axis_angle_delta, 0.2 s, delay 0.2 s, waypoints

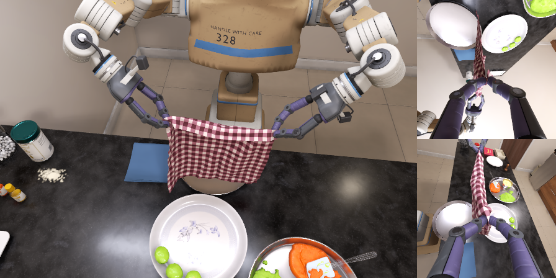R 591 -174 329, 23 71 -66, 97 -13 19, 0, tips 0 -6 147, 0 8 148. L 590 90 328, 19 -70 -68, 98 20 8, 0, tips 0 8 148, 0 -8 148. Camera 1024 -19 867, -58 -7 -81, -11 99 0

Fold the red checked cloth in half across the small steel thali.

right position: -0.2 0.1 -0.1; gripper: 0.0; thumb: 0.0 3.0 -1.9; index: 0.0 -4.2 -3.0
left position: 0.0 0.0 0.0; thumb: 0.0 -1.7 -0.8; index: 0.0 2.2 -1.1
